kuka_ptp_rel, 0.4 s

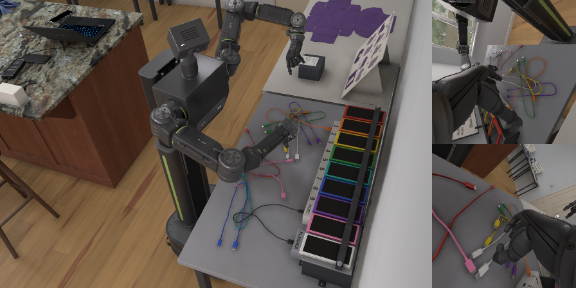R joints 80 8 -95 90 111 -56 -77, 377 145 75, 15 21 -97, -81 59 0, 17, tips 14 18 90, 14 58 91, 5 37 62, -9 33 56, -18 33 50. L joints 64 124 -70 111 143 -78 -125, 268 469 214, 40 -2 -91, 13 99 4, 61, tips 13 11 103, 13 -89 104, 5 -37 63, -8 -34 56, -18 -33 50. Torso joints 742. Base. Camera 984 -962 1370, -47 52 -71, 81 57 -11

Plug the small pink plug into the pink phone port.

R: PTP_REL {A1 -1.21, A2 2.06, A3 -2.35, A4 -3.73, A5 -2.62, A6 4.30, A7 11.32}
R: GRIP(13.2)
R: SET_thumb({thumb_x 0.0, thumb_y 3.6, thumb_z 0.1})
R: SET_index({index_x -0.3, index_y -0.9, index_z 0.0})
